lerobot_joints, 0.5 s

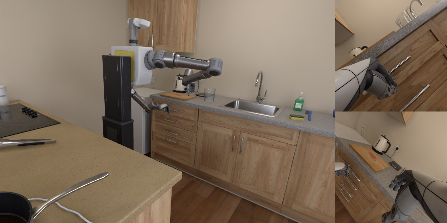R joints 52 76 -83 136 10 -54 86, 547 -227 1054, 17 5 -98, 95 27 18, 71, tips 11 7 134, 25 94 136, 7 95 135, -11 95 131. L joints 34 28 -84 62 -57 -44 132, 661 94 766, 55 -11 -83, -81 16 -56, 0, tips 17 -44 134, 25 -55 135, 6 -52 134, -11 -54 131. Torso joints 861. Base. Camera -1046 -1164 1400, 77 57 -28, 61 -80 4
{"right_j1.pos": 52.2, "right_j2.pos": 76.5, "right_j3.pos": -83.5, "right_j4.pos": 135.8, "right_j5.pos": 10.3, "right_j6.pos": -53.8, "right_j7.pos": 86.1, "right_grip.pos": 69, "right_thumb_x.pos": 11.4, "right_thumb_y.pos": 7.1, "right_thumb_z.pos": 134.1, "right_index_x.pos": 25.0, "right_index_y.pos": 94.5, "right_index_z.pos": 135.6, "right_middle_x.pos": 6.6, "right_middle_y.pos": 95.0, "right_middle_z.pos": 135.3, "right_ring_x.pos": -11.3, "right_ring_y.pos": 95.1, "right_ring_z.pos": 131.3, "left_j1.pos": 34.2, "left_j2.pos": 28.1, "left_j3.pos": -83.8, "left_j4.pos": 62.5, "left_j5.pos": -57.1, "left_j6.pos": -43.8, "left_j7.pos": 131.8, "left_grip.pos": 0, "left_thumb_x.pos": 17.5, "left_thumb_y.pos": -43.8, "left_thumb_z.pos": 133.9, "left_index_x.pos": 24.9, "left_index_y.pos": -54.8, "left_index_z.pos": 135.4, "left_middle_x.pos": 6.2, "left_middle_y.pos": -52.3, "left_middle_z.pos": 134.0, "left_ring_x.pos": -11.1, "left_ring_y.pos": -54.2, "left_ring_z.pos": 130.8, "t1.pos": 860.6, "forward.pos": 0.0, "left.pos": 0.0, "turn_left.pos": 0.0}

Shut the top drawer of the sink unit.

{"right_j1.pos": 52.2, "right_j2.pos": 76.5, "right_j3.pos": -83.5, "right_j4.pos": 135.9, "right_j5.pos": 10.3, "right_j6.pos": -53.8, "right_j7.pos": 86.1, "right_grip.pos": 69, "right_thumb_x.pos": 11.3, "right_thumb_y.pos": 7.2, "right_thumb_z.pos": 134.1, "right_index_x.pos": 24.3, "right_index_y.pos": 94.7, "right_index_z.pos": 135.0, "right_middle_x.pos": 6.6, "right_middle_y.pos": 95.1, "right_middle_z.pos": 135.3, "right_ring_x.pos": -11.3, "right_ring_y.pos": 95.3, "right_ring_z.pos": 131.3, "left_j1.pos": 35.1, "left_j2.pos": 27.1, "left_j3.pos": -83.4, "left_j4.pos": 60.2, "left_j5.pos": -57.0, "left_j6.pos": -42.6, "left_j7.pos": 132.4, "left_grip.pos": 0, "left_thumb_x.pos": 17.7, "left_thumb_y.pos": -47.1, "left_thumb_z.pos": 132.8, "left_index_x.pos": 24.7, "left_index_y.pos": -52.7, "left_index_z.pos": 134.6, "left_middle_x.pos": 6.1, "left_middle_y.pos": -53.3, "left_middle_z.pos": 134.2, "left_ring_x.pos": -11.1, "left_ring_y.pos": -55.1, "left_ring_z.pos": 131.2, "t1.pos": 860.6, "forward.pos": 0.1, "left.pos": 0.1, "turn_left.pos": 0.0}
